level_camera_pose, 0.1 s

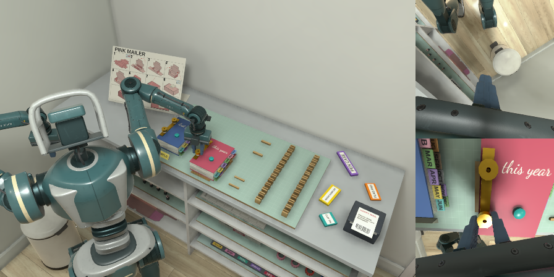R -36 1139 1112, 0 100 0, 96 0 -28, 25. L -642 1078 1034, 0 100 0, -99 0 -14, 0. Base. Camera 1233, 0 69 72, 100 -1 0
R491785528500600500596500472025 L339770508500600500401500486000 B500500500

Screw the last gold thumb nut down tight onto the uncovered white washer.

R491785528500600500572499431000 L340770508
